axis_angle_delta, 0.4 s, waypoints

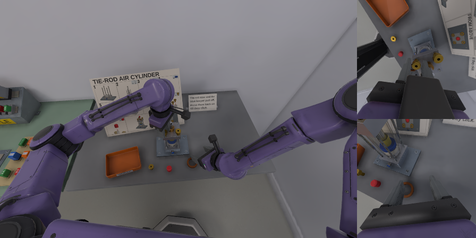R 434 -59 55, 52 45 -73, 66 -76 0, 65. L 457 101 177, 0 0 -100, 94 -35 0, 30. Base. Head 6 51. Camera 125 8 684, 62 6 -78, 10 -99 0

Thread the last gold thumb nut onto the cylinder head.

right position: 0.0 0.0 0.0
left position: -1.0 0.5 3.3; rotation: 0.00 -0.01 1.00 14.8
base: 0.0 0.0 0.0
